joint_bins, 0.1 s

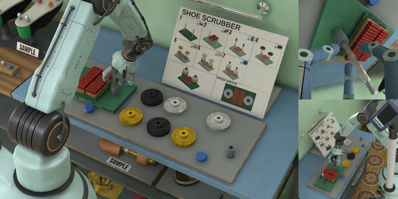R joints -12 36 105 46 39 -127, 441 225 114, -8 47 -88, -17 86 48, 40, tips 0 -26 146, 26 15 147, -24 15 147. Torso joints 280. Base. Camera -464 -836 1274, 52 52 -68, 68 -73 -4

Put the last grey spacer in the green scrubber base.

121 119 127 100 129 160 88 128 128 128 128 128 128 128 128 128 128 128 128 128
